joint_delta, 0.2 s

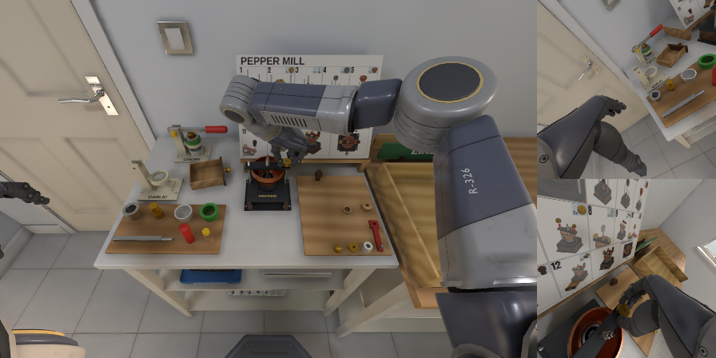R joints -3 105 -109 63 84 -104 132, 549 -48 154, 1 1 -100, 33 -95 0, 16, tips 14 30 125, 24 61 126, 6 61 125, -10 43 56, -22 42 51. L joints -81 -59 137 108 74 -103 -11, 328 479 197, 0 0 -100, -100 0 0, 96, tips 15 12 123, 21 -106 124, 4 -106 125, -13 -107 122, -28 -104 102. Torso joints 561. Base. Head 0 49. Camera 111 2 579, 66 0 -75, 0 -100 0

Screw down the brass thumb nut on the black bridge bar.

R501499502496502499495485t505518495i498491497m500494497r500500500l500500500 B500500500 E501500
